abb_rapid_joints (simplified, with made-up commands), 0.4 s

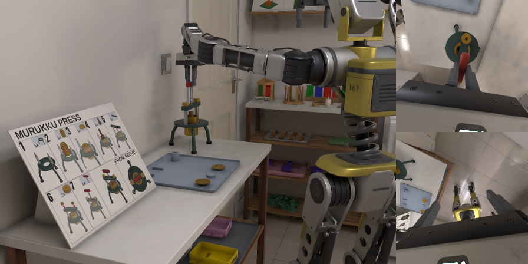R joints 152 5 -124 62 -26 103 -135, 401 -44 504, 0 0 -100, 0 -100 0, 110. L joints 102 48 -89 53 -89 103 -35, 541 419 273, 0 -1 -100, 65 76 -1, 15. Torso joints 466. Base. Camera -1138 888 486, 93 -28 -23, -29 -96 0
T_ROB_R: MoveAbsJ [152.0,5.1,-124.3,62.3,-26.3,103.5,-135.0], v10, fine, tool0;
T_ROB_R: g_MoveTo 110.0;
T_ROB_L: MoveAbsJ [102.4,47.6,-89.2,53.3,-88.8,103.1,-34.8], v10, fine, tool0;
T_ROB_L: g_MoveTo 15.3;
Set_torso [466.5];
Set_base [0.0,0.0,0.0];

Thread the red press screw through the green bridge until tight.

T_ROB_R: MoveAbsJ [152.0,5.1,-124.3,62.2,-26.3,103.5,-135.0], v10, fine, tool0;
T_ROB_L: MoveAbsJ [101.9,47.9,-88.1,53.6,-89.4,103.1,-79.9], v20, fine, tool0;
T_ROB_L: g_MoveTo 0.0;
